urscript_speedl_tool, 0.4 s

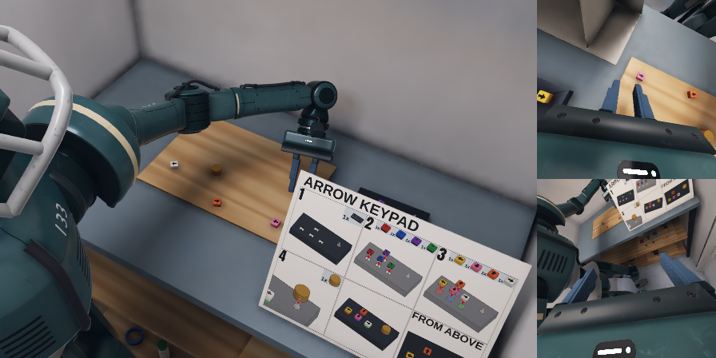R -110 673 141, 20 55 81, 83 35 -43, 110. L 93 971 874, -19 73 -65, -96 0 27, 24. Base. Camera 1852, 2 73 68, 100 -2 0

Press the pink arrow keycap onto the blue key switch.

speedl(in_tool([0.000, 0.000, 0.000, 0.00, 0.00, 0.00]), a=5) # right
rq_move(0) # right
speedl(in_tool([0.012, 0.048, 0.011, -0.37, 0.00, 0.39]), a=5) # left
rq_move(199) # left
set_base([0.000, 0.000, 0.000])
